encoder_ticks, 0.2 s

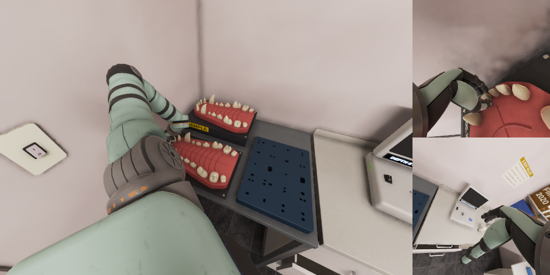R joints 142 64 -92 80 -108 112 -171, 429 -171 624, 0 0 -100, 100 0 0, 81, tips 13 -10 103, 18 89 104, 3 90 105. L joints 33 103 -89 97 -129 73 -49, 151 663 27, 0 0 -100, 70 -72 0, 20, tips 12 -22 104, 20 -53 106, 5 -56 105. Torso joints 441. Base. Head 58 44. Camera 36 73 607, 38 62 -69, 85 -52 0
3660,2778,1002,2958,825,3320,99,81,13,-10,103,18,89,104,3,90,105,2421,3216,1032,3147,585,2878,1490,20,12,-22,104,20,-53,106,5,-56,105,441,0,0,2048,2713,2544

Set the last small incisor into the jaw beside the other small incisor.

3660,2780,1002,2959,825,3319,99,81,13,-10,103,18,89,104,3,90,105,2433,3258,1043,3180,590,2901,1465,47,13,-10,104,20,-69,105,5,-69,105,442,0,0,2048,2713,2544
